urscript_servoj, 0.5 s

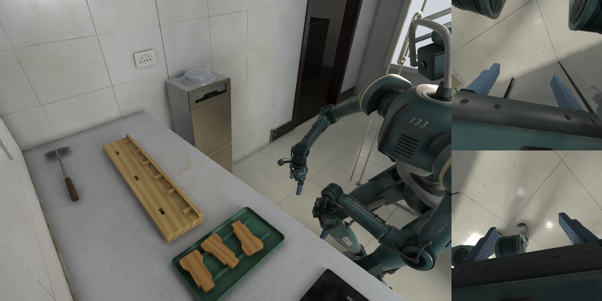R joints 19 50 -53 109 45 -81 48, 336 -246 157, 0 0 -100, 0 -100 0, 110. L joints 9 8 -49 103 14 -98 49, 304 10 156, 2 -8 -100, 4 100 -8, 93. Torso joints 248. Base. Camera 709 685 1057, -3 -81 -58, -100 5 -3
servoj([0.3295, 0.8731, -0.9235, 1.9087, 0.7814, -1.4101, 0.8432]) # right
rq_move(0) # right
servoj([0.1494, 0.1353, -0.8526, 1.7909, 0.2465, -1.7071, 0.8522]) # left
rq_move(39) # left
set_torso([0.248])
set_base([0.000, 0.000, 0.0000])

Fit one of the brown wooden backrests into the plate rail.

servoj([0.3045, 0.2127, -0.5969, 1.9878, 0.6459, -1.7533, 0.5875]) # left
rq_move(121) # left
